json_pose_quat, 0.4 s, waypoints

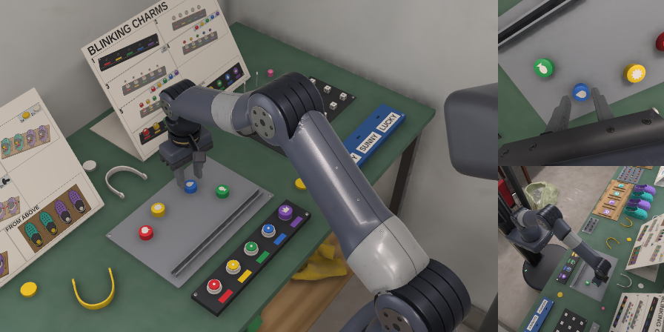R 655 -112 844, -1 1 -100, 18 98 0, 37. Base. Camera -52 570 1874, 43 -55 -71, -79 -62 0
{"arm": {"position": [0.655, -0.112, 0.844], "rotation": [0.006, -0.088, -0.996, -0.002], "gripper": 0.037}, "base": [0.000, 0.000, 0.000]}

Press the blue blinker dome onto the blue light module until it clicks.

{"arm": {"position": [0.655, -0.112, 0.823]}}
